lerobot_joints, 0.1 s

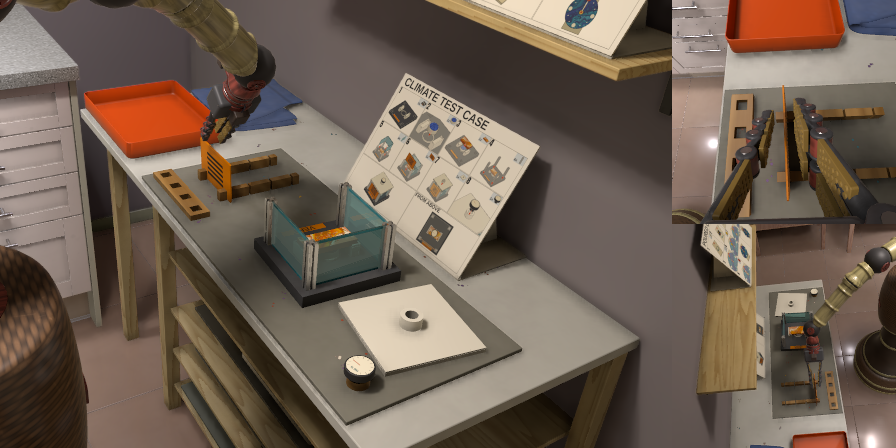R joints -33 34 50 45 -123 -43 -102, 613 562 145, -4 66 -75, 100 6 0, 23. Torso joints 296. Camera 86 -856 836, 44 73 -52, 88 -48 7
{"j1.pos": -32.6, "j2.pos": 34.5, "j3.pos": 50.3, "j4.pos": 44.9, "j5.pos": -122.9, "j6.pos": -43.2, "j7.pos": -102.2, "grip.pos": 17, "t1.pos": 296.3}

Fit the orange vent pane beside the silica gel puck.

{"j1.pos": -32.5, "j2.pos": 34.0, "j3.pos": 51.9, "j4.pos": 43.2, "j5.pos": -123.2, "j6.pos": -43.4, "j7.pos": -101.7, "grip.pos": 17, "t1.pos": 296.3}
